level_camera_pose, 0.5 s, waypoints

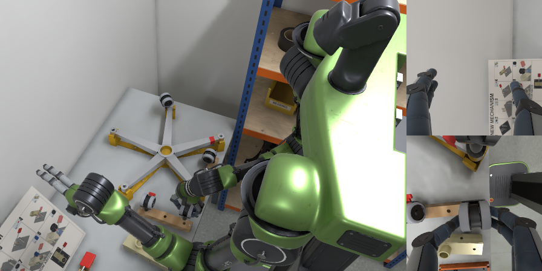R 26 1257 644, -2 100 -4, 94 0 -33, 40, tips 0 -27 144, 12 30 146, -12 30 146. L -343 941 531, -74 43 51, 35 90 -25, 126, tips 0 75 145, 12 -74 147, -12 -74 147. Base. Camera 1371, 6 78 62, 100 -7 0
R506814411498600496594500467040t500500500i500500500m500500500 L414735383426543551535590475126t500500500i500500500m500500500 B500500500

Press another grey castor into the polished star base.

R497789414499600497593500464026t500532486i500470490m500471490
